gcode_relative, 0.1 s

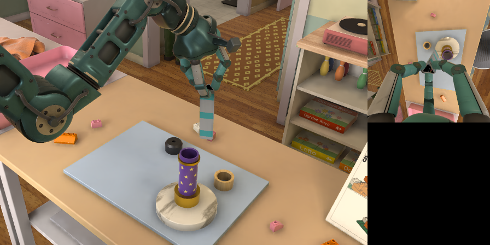R 488 -296 1101, 17 -22 -96, -58 76 -28, 15, tips 0 -16 152, 14 8 152, -13 8 152. Camera -255 -464 1519, 80 23 -56, 30 -95 3

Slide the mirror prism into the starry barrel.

G91 G1 X-9.5 Y5.1 Z-5.0 A-0.1 B0.0 C-0.8 S0.2
